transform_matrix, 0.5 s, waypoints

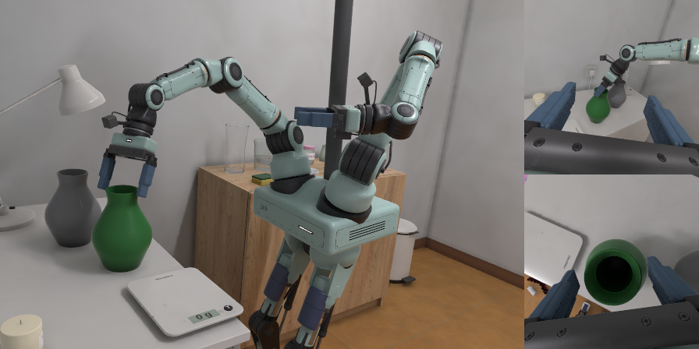R 585 1 194, 33 24 -91, 59 -81 0, 94. L 258 220 391, 81 -59 -3, -59 -81 1, 94. Camera 894 954 493, -58 -78 -24, -81 58 8
right matrix: 0.737 0.588 0.332 0.585 0.537 -0.809 0.241 0.001 0.410 0.001 -0.912 0.194; gripper: 0.094
left matrix: 0.030 -0.591 0.806 0.258 -0.012 -0.806 -0.591 0.220 0.999 0.008 -0.031 0.391; gripper: 0.094

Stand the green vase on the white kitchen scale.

right matrix: 0.737 0.589 0.332 0.587 0.537 -0.808 0.242 0.001 0.411 0.000 -0.912 0.161
left matrix: 0.030 -0.591 0.806 0.259 -0.012 -0.806 -0.591 0.220 0.999 0.008 -0.031 0.391
